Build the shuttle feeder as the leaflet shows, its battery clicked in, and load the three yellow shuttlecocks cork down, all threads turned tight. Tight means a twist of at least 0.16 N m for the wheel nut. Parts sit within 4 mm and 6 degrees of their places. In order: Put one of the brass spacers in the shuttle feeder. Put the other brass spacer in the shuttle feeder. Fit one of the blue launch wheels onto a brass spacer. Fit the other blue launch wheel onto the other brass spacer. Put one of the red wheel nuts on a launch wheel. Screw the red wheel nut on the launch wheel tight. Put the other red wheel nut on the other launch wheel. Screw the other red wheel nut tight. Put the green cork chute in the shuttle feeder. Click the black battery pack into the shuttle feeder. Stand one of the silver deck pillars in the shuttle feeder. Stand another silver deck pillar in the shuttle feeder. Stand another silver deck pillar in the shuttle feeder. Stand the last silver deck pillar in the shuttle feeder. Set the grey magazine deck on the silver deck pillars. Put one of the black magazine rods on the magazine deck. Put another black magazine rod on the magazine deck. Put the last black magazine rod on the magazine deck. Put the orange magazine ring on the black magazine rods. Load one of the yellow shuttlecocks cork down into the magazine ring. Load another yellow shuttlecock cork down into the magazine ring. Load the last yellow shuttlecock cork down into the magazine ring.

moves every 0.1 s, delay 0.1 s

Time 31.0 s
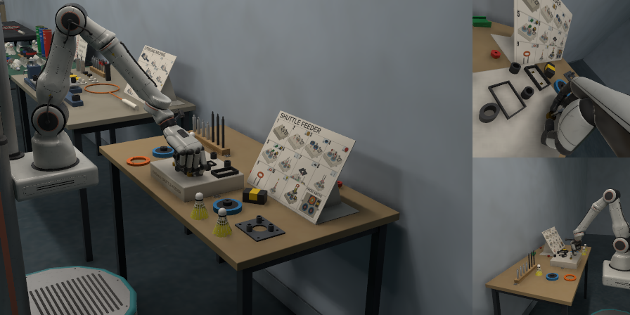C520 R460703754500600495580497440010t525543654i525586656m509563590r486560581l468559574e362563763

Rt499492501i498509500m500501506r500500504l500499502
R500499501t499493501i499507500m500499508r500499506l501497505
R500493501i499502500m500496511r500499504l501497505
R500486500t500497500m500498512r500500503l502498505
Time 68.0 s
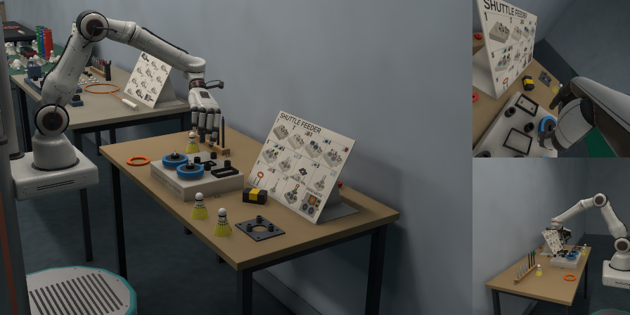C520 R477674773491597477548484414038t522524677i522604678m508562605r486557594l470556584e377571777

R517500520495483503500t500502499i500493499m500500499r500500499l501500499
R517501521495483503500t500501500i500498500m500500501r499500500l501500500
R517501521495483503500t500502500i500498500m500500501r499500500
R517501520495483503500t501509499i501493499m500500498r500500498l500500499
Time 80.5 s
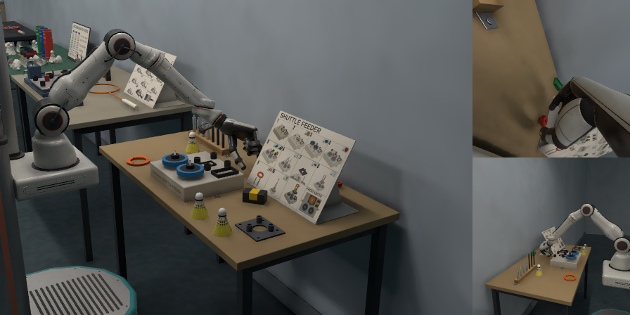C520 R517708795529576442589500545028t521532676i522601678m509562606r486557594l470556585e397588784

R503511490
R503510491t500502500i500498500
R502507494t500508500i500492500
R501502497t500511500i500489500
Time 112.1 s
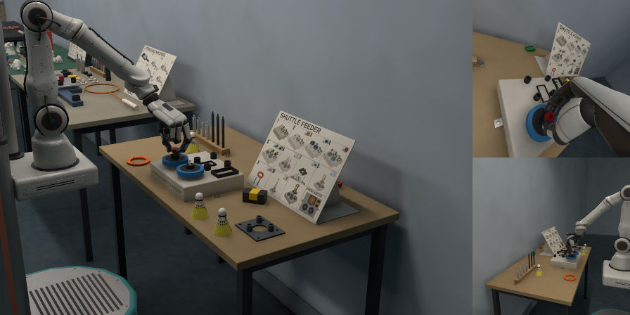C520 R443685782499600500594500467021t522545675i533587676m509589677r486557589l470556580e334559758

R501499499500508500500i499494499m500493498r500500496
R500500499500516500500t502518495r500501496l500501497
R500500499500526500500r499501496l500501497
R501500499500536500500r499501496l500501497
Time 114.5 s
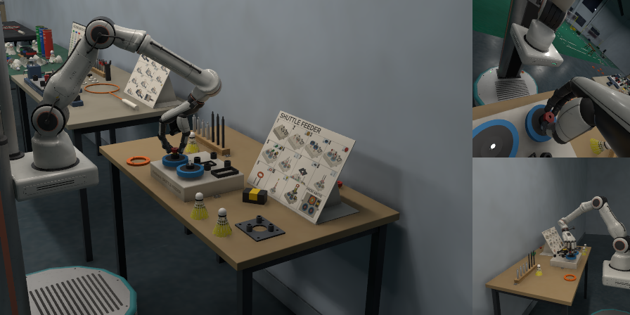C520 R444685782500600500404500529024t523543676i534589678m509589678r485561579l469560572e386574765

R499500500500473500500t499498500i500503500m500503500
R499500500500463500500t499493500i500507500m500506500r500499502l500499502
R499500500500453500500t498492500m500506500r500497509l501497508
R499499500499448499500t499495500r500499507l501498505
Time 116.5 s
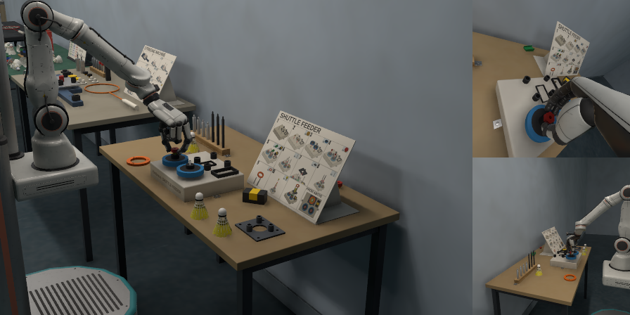C520 R444685782499600500594500466024t521542677i534588678m509588678r486557594l470556585e334559758

Rt501507498i500501499m500501498r500500497l500500498
Rt501514496i499499498m500498497r500500496l501500496
Rt501516495i499495498m500495497r500500496l501501496
R500499500500499500500i499495499m500494498r500500496l501501496
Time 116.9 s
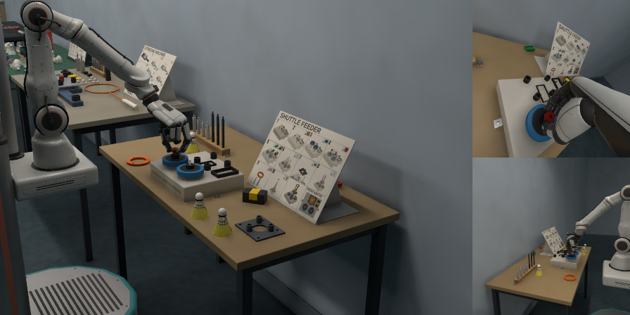C520 R443686782500600500594500466022t521546675i533588677m509589677r486557590l470556581e334559758

Rt502515496i499494499m499493498r500500496l501501496
Rr500501496
R501499500500503500500t501513497i500495499m500494498r500501496l500501497
R501499500500508500500t501509498i500497499m500496499r500501496l500501497
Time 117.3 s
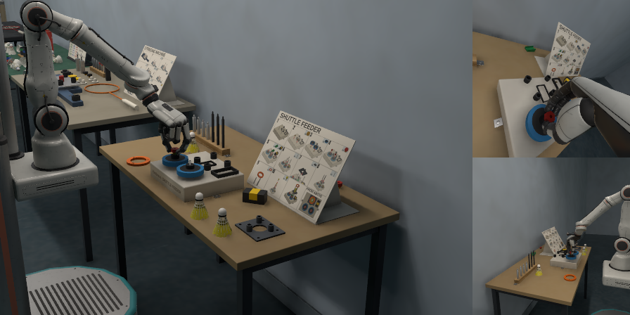C520 R443686782500600500594500465021t521546676i533588677m508588677r486558585l470557577e334559758

R500499500500516500500t501512497m500495498r500501496l500501497
R500499500500526500500t501514496i499496499m500494498l500501497
R501500500500536500500t502516495i499495498m500493497r499502498
R501500500500546500500i499494498r499502498l500501498
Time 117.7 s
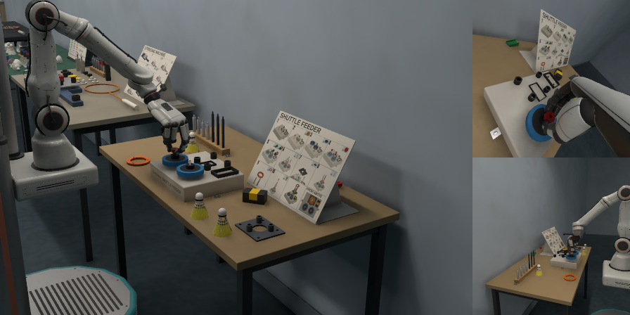C520 R443686782500600500580500440021t521546676i533588677m509588677r486558581l469559573e339559760

R501499500500551501500i499493498m499492497
R501499500500553501500t501516496r500502499
R500500499500553501500
R500500499500554502500
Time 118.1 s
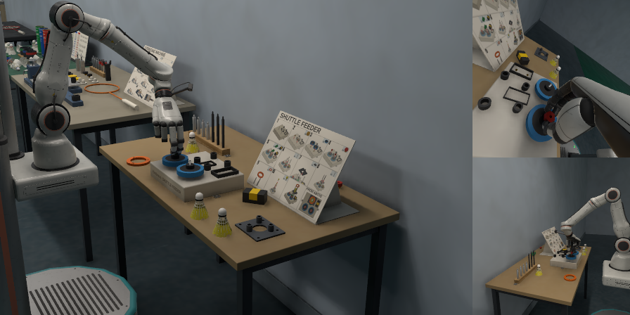C520 R444686782501600501506501400020t522546676i533587677m508588677r486561580l469559572e361563773

R500500499500553502500
R499500499500553502500
R499500499500554501500
R499500499501554501500
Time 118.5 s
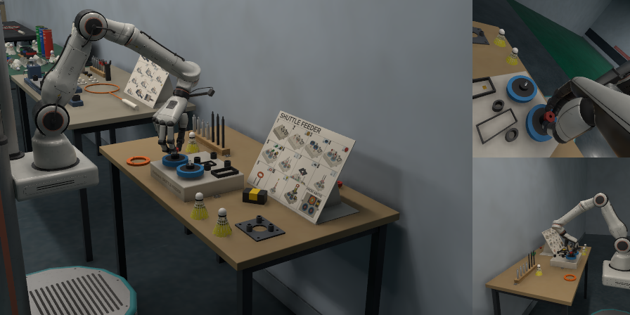C520 R444686782501600499432500427020t522546676i533588677m508588677r486561580l469559572e378571776

R498500500501553501500
R498500500501552500500
R498500500502550500500
R498499500502542500500
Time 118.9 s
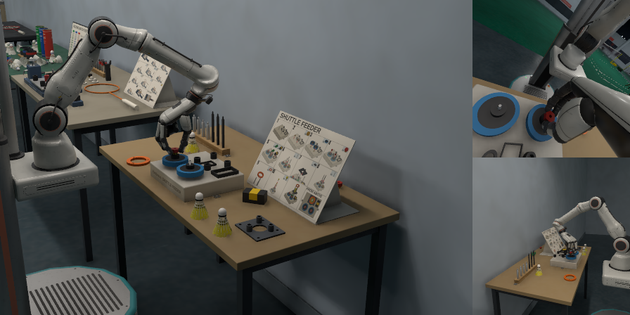C520 R444686782501600498401500487020t522546676i533588677m508588677r486561580l469559572e386575772

R498499500502533500500
R498499501502523500500
R498499501502514500500t500509498i499496499m500496499
R498499501501506500500t500501500i500499500m500499500
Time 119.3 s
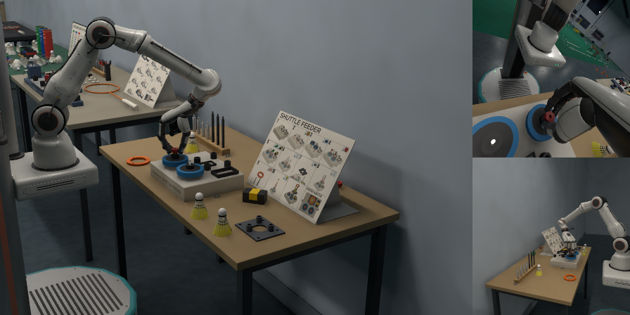C520 R444686782500600499405500531020t522546676i533588677m508587677r486561580l469559572e386574765

R498498501501499500500t500499500i500501500m500501500
R498499501501492500500t500499500i500502500m500502500
R499499501500483500500t500499500i500503500m500503500
R499499501500474500500t500499499i500503500m500503500
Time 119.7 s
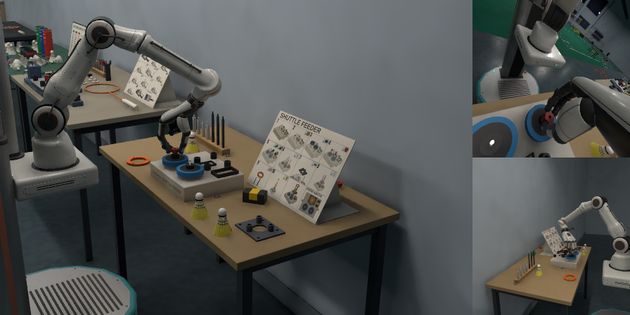C520 R444685782500600500403500525025t522543677i533589677m508589677r486561580l469559572e386574765

R499500501500464500500t499493499i500506500m500506500r500499502l500499502
R499500500499454500500t499492499m500506500r500500505l501497508
R499499500499449500500t499494500i500504500r500498506l500498505
R499499500499447500500t500498501i500502501m501502501r500495506l502497505
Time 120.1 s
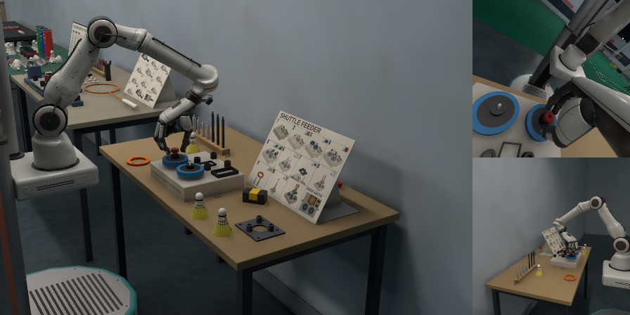C520 R444685782500600501405501468038t522536676i533595677m508596677r486561583l469557577e385575771

R499499500499446500500r500496506l501498504
R499499500499447500500r500498505l501498504
R499499500499447499500t500501500
R499499500499447499500r500500503l501500502
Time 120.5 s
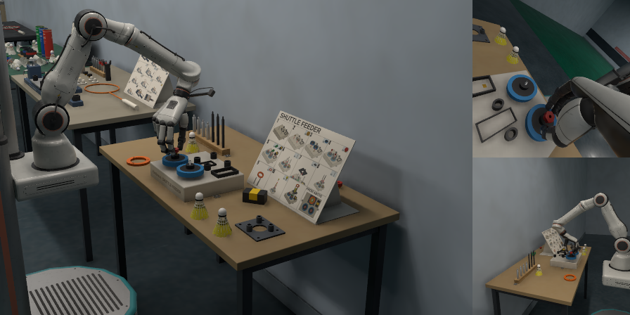C520 R444686782499600502458501409040t522535677i533597678m509597678r486556590l470555582e375569776

R499498500499447499500
R499498500499446499500r500501502l500501502
R499498500499446499500t500502500i500498500m500499500
R498499500500447499500t500507499i500496499m500496499r500501499l500501500
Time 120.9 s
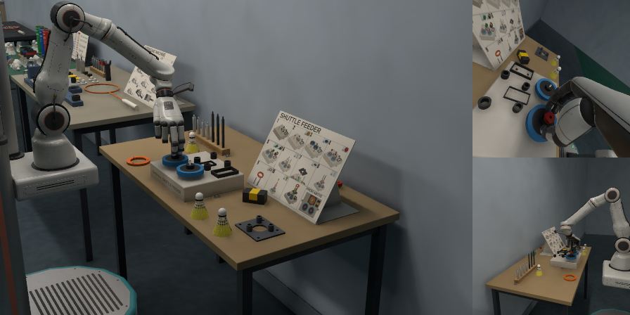C520 R444685782499600500545501411039t522536677i533596678m509597678r486557593l470555584e352561768

R498499500500450499500t500502500i500498500m500498500r500500501l500500501
R498499499500459499500
R499499500500468499500t500502500i500496500m500496500
R499499500501477498500t500504500i500494500m500495500
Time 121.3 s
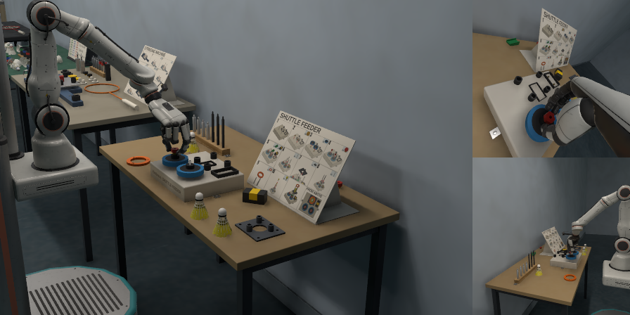C520 R444685782499600499589501455033t522539677i533593678m509594678r486557594l469555585e337559760

R499499500501486499500t500509500i500494500m500490500
R499500499t500509500i500495500m500495500
Rt499500500i500494500m500500499
R500501500t500505498i500497499m499497498r500500499l501500499
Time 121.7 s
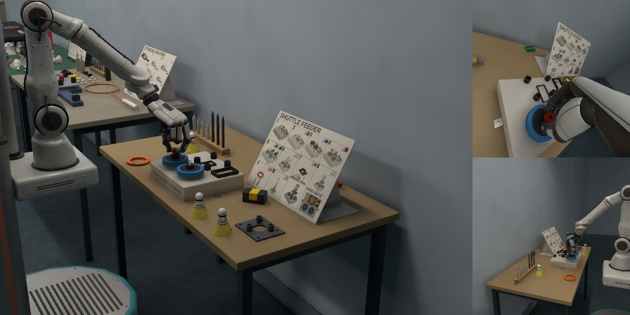C520 R444685782499600500594501467023t522544677i534587679m509589678r486557594l469555585e334559758

R500501500t501512496i499495498m499493497r500500496l501501496
Rt501513496
Rt501513496i499495498m500493498r500500496l501501496
R500500500500502499500r500500496l501501496
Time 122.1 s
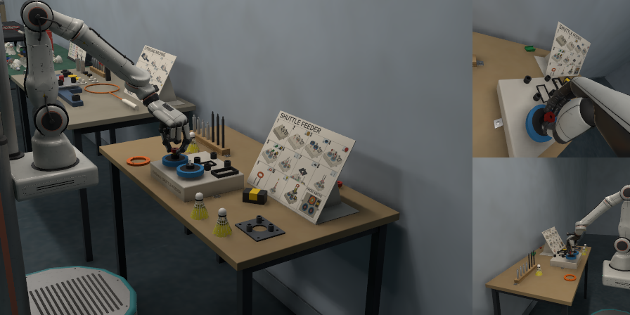C520 R444686782499600500594500466021t521545676i534586678m509588678r486557590l470556581e334559758

R500500499500508499500t501512497r500500496
R500499499500516500500t502513497r500501496l500501497
R500500500500526501500r499501496l500501497
R500500500500536501500t501515496i499493498m500492497r499501496l500501497
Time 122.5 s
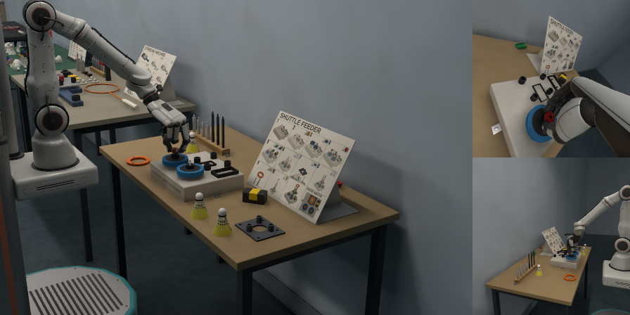C520 R444686782500600500583500445021t522545676i534586678m509588678r486558585l470558577e339559760

R501500500500545500500t501517495m500491497r499501496l500501497
R501500500500550501500t501518495i498492498r500501497l500501497
R500500500500553501500r500502498
R500500500500554501500m499490496r500502498
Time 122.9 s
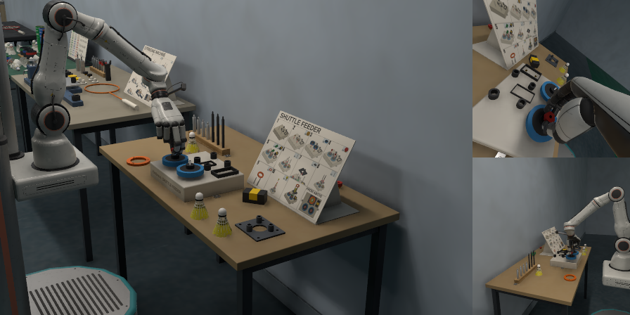C520 R444686782501600501526500403020t522545676i533586678m509588678r486559581l469559573e356562770

R500500500500553502500
R500500499500553502500
R499500499501553501500
R499500500501553501500
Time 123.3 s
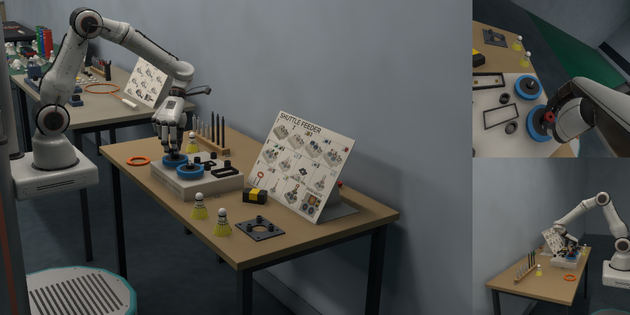C520 R444686782501600499447500415020t522546676i533586678m509588678r486560580l469559573e375570776

R499500500501552501500
R499500500502553501500
R498500500502553500500
R498500500501549500500
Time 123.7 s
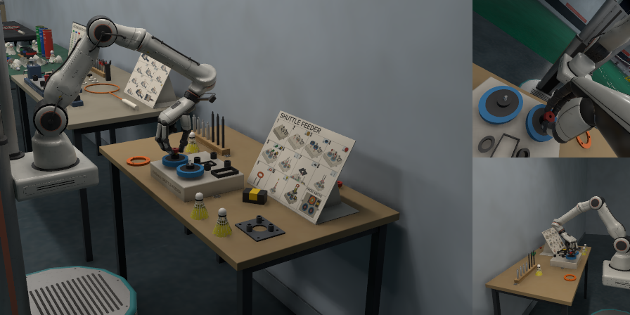C520 R444686782500600499402500479020t523546676i533587678m509587678r486560580l469559573e386575771

R499500501501541500500t499517495i499491497m500491497r499501499
R499500501502532499500
R499499501502521499500
R499499501502512499500t499510497i499495498m500495498
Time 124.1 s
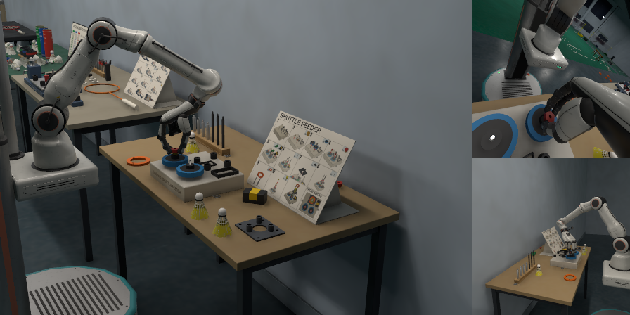C520 R444686782499600499404500527020t523545676i534586678m509587678r485561579l469559572e387575766

R499499501t500501500i499500500m500499500r501500500
R499499501501498499500t500499500i500501500m500501500
R499499501500491499500t500499500i500502500m500502500
R499499501500482499500t499499500i500502500m500502500r499500500
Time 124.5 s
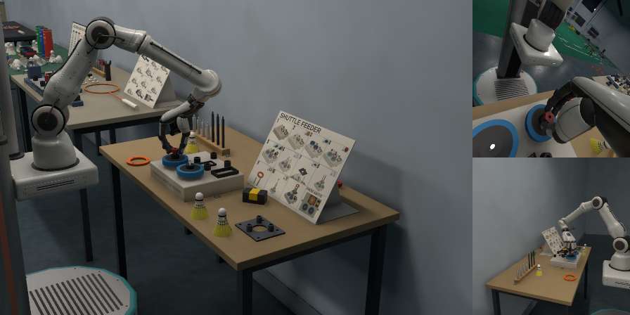C520 R444685782500600500404500530024t524543677i534588678m509588678r486560580l469559572e386574765

R499499500500472499500t500498500i500503500m500503500r499500500
R499500499500463500500t499493500i499509500m500508500r500498503l500499502
R499500499499453500500t498491500r500499505l501497508
R500500499499447499500t498495500i500505500r500499505l500499506
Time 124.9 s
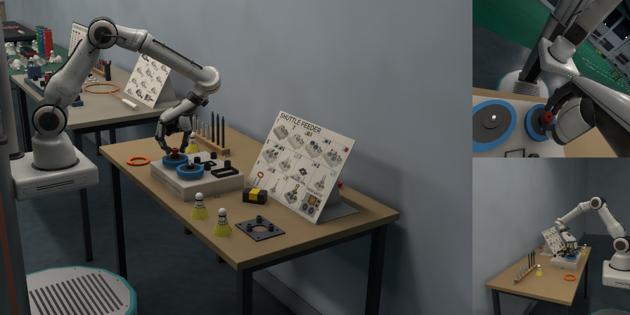C520 R444686782500600501402500478038t523536677i533596678m509596678r486559583l469557575e385575771

R500499500499445499500r500499509l500499503
R499499500499446500500t499501500l500500502
R499499500498445500500r500499507l501500502
R500498499498445500500l501500502
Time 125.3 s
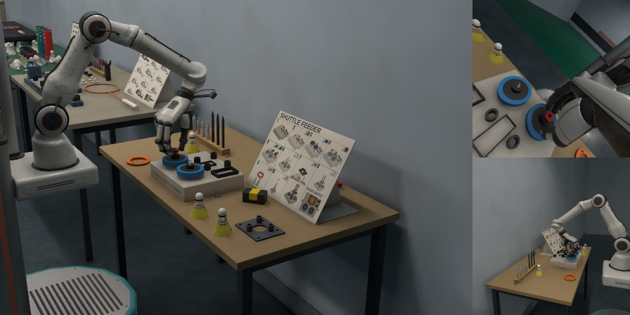C520 R444686782500600501448501415041t521535677i534597678m509597678r486558592l469557580e375569776

R500498499499445499500l500500502
R500498499499446499500l500500502
R499498500499446499500l500500502
R499498501499445499500t500503500i500499500m499498500l501499503
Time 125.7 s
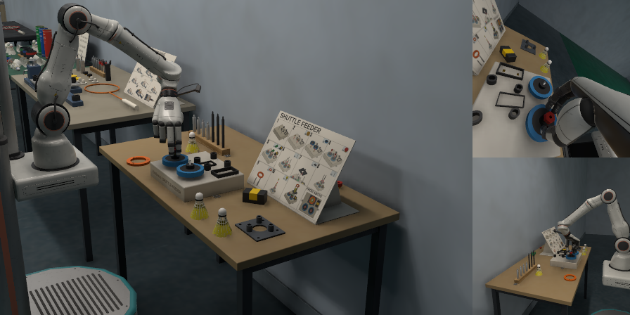C520 R444686782499600501525501403041t521535677i534597678m509597678r486557594l469557583e357562771

R499498500499445499500t501508498i499496499m499496498r500500498l501499501
R499498500499448499500t500503500i500499500m500498500r499500500l501499501
R498498500500456499500i500499500r500500501
R498499500500466499500t499502501i500497501m500497501r500500501
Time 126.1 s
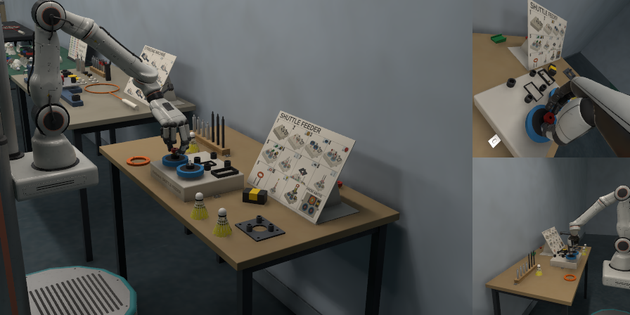C520 R444686782499600500583501445034t522539677i534595678m509595678r486557593l470555584e340559761

R499499500500476499500t500504500i500495500m500495500
R499499500500486498500t500505500i500491500m500490500
R499500500500493499500t500505500i500494500m500494500
Rt500500499i500494500m500494500
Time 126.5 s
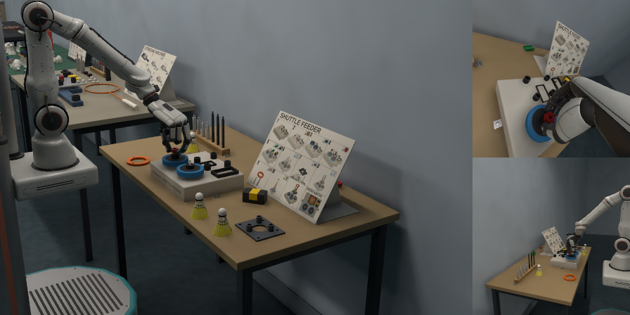C520 R444686782499600500594500466023t521543677i534587678m509588679r486557594l470555584e334559758

R500501500t500504498i500499499m500497498
Rt501511497i499496498m500494497r500500497l500501498
Rt501519495i499494497m499492496r500500496l501500496
Rt501520495i499493498m499491497r500500496l501501496
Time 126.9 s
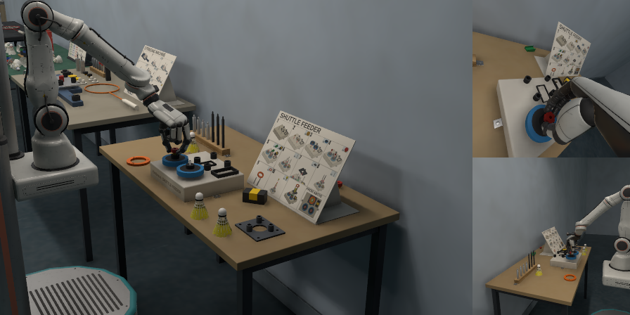C520 R444686782499600500594500467021t522544676i534586677m509587678r486557591l470556582e335559759

R500499500500503500500i499493498m499491496r500500496l501501496
R500499500500508500500t502520494i498492498m500490496r500500496l501501496
R500500500500516500500r500501496
R500500500500526500500t502523493i498490497m500488495r500501496l500501497
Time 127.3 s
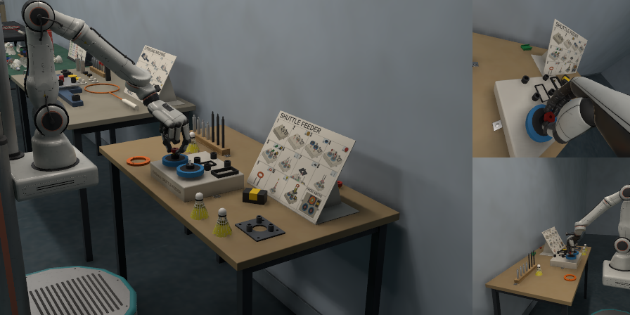C520 R444686782500600500589500455020t521545676i533586678m509587678r486557586l470557578e337559759

R501500500500536500500t502526491i498489496m499487494r500501496l500501497
R501500500500545500500t503528490i498487495m499485493r499501496l500501497
R501500500500550501500r499501497l500501497
R500500500500552501500i498488496r499502498
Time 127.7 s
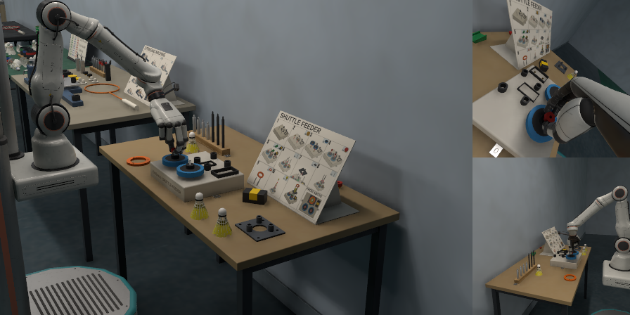C520 R444686782501600501553500415019t521545676i533585677m509586678r486558582l470558574e347560765

R500500500500553501500r500502498l500501498
R500500500500553502500
R500500500500554502500r500502499
R500500500501553501500
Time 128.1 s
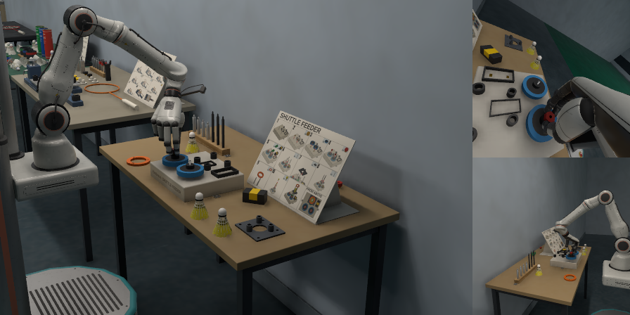C520 R444686782501600499466500406019t522546676i533586678m509587678r486560580l469559572e371568776

R500500500501553501500
R499500500501552501500
R499500500502553500500
R499500500502553500500
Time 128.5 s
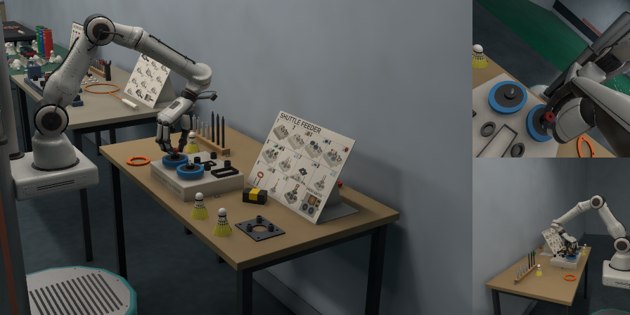C520 R444686782501600499408500460019t523546676i534586678m509586678r486561580l469559572e384574774

R499499500502549500500
R499499500502541500500t500527490i498486495
R499499500502532500500
R499499501502522499500
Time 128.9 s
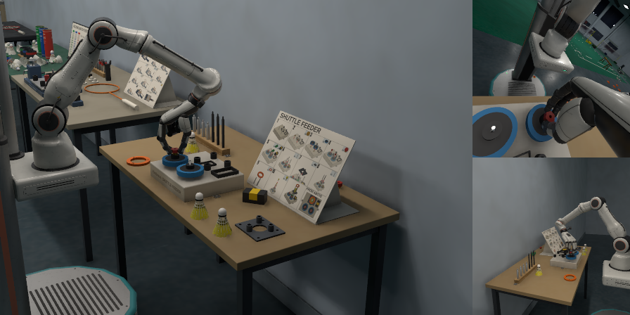C520 R444686782499600499403499522019t522546676i534586678m509586678r486561580l469559572e387575766

R499499501501512499500t500515496i498493498m500492497
R499498501501505499500t500501500i499500500m500499500
R500498501501498499500t500499500i500501500m500501500
R500499501501491499500t500499500i500502500m500502500
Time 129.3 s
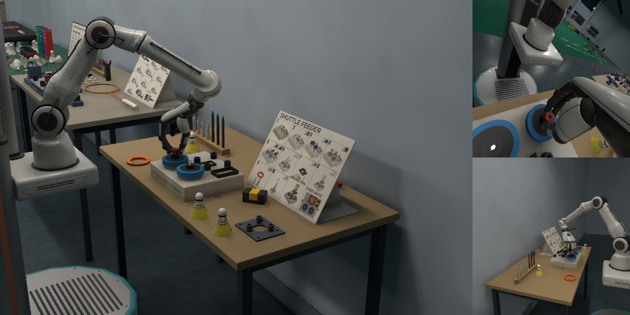C520 R444686782500600500406500533022t523544677i534588678m509588678r486561580l469559572e386574765

R499499501500482500500t500499500i500502500
R499499500500473500500t500498500i500502500m500502500
R499500500500463500500t499492500i500508500m500508500r500499502l500499502
R499500499499453500500t498491500i500508500m500508500r500499505l501497508
